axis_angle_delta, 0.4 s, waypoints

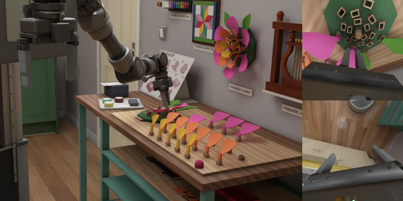R 504 -277 1261, 0 0 -100, 0 100 0, 110. L 70 824 930, 26 3 -97, -9 100 1, 17. Base. Camera 1203 -893 1432, -57 79 -23, 81 59 2

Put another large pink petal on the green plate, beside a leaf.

right position: 0.0 -0.1 0.0; rotation: 0.92 0.38 -0.06 0.1
left position: 5.1 -4.1 4.4; rotation: 0.09 -0.16 0.98 17.1; gripper: 2.2
base: 0.0 0.0 0.0
